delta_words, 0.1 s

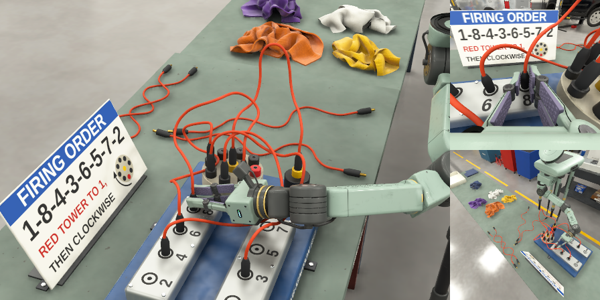R -53 805 995, -84 31 44, 46 0 89, 15. Base. Camera 911, 0 57 82, 100 0 0

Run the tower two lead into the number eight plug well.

R left 1 up 1 tipaway 0 close 15 B500500500
